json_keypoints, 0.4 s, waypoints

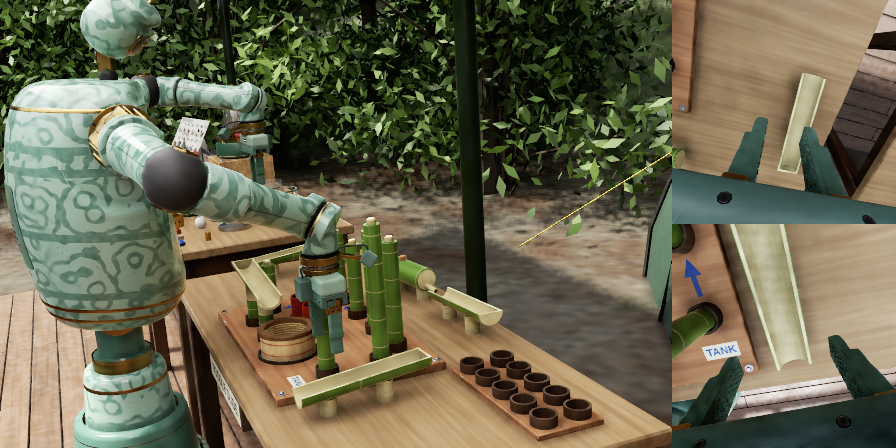R 328 -435 140, 0 1 -100, 4 -100 -1, 82. L 420 382 285, 0 0 -100, -5 100 0, 32. Base. Camera -51 -1723 660, 30 93 -23, 94 -32 -8
{"right": {"points": [327.7, -435.6, 260.3, 326.0, -383.9, 140.7, 330.1, -485.5, 139.9]}, "left": {"points": [419.2, 382.4, 405.1, 418.4, 408.0, 285.1, 421.1, 356.2, 285.2]}, "base": [0.0, 0.0, 0.000]}

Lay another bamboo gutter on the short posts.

{"right": {"points": [353.2, -434.5, 214.8, 352.0, -382.8, 95.2, 355.8, -484.4, 94.5]}, "left": {"points": [419.2, 382.6, 405.0, 418.4, 408.1, 284.9, 421.1, 356.3, 285.1]}, "base": [-0.1, -0.1, 0.000]}
